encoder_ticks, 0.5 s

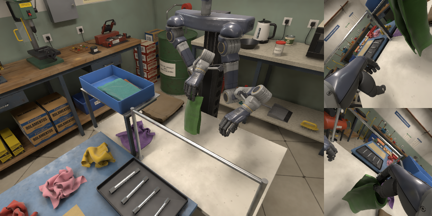R joints -81 50 23 81 -54 -86 34, 412 221 273, 21 3 -98, 97 13 21, 2, tips 15 39 124, 21 54 126, 4 56 125, -12 45 120, -28 50 110. L joints 65 24 -10 96 52 -98 -65, 414 445 171, 23 0 -97, -87 45 -20, 50, tips 15 -14 124, 21 -79 125, 4 -80 125, -12 -80 122, -28 -82 110. Torso joints 628. Base. Camera 1129 740 845, -55 -59 -58, -71 70 -5
1132,2615,2315,2966,1437,1066,2437,2,15,39,124,21,54,126,4,56,125,-12,45,120,-28,50,110,2783,2324,1935,3139,2638,930,1303,50,15,-14,124,21,-79,125,4,-80,125,-12,-80,122,-28,-82,110,628,0,0,2048

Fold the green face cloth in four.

1132,2615,2315,2966,1437,1065,2436,0,20,77,103,19,29,114,4,45,119,-12,45,119,-28,50,110,2783,2324,1935,3139,2638,930,1304,50,15,-14,124,21,-80,125,4,-80,125,-12,-79,122,-28,-82,110,628,0,0,2048
